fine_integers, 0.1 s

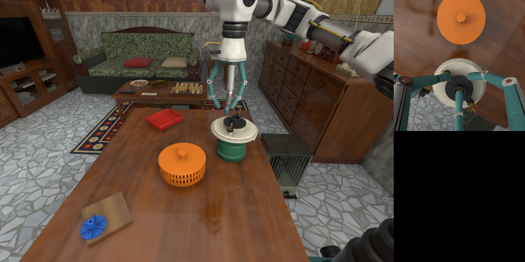R 483 -279 212, 1 0 -100, 1 -100 0, 36, tips 0 -24 199, 21 12 200, -21 12 200. Base. Camera 549 248 470, 4 -83 -56, -100 -5 0
48304,-27855,21171,31405,133,115,3578,0,-2420,19934,2101,1211,19974,-2123,1205,19985,0,0,0

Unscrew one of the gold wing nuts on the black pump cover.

47894,-28069,20292,31376,135,-15,3598,0,-2415,19943,2153,1211,19955,-2108,1213,20011,-6,4,-2
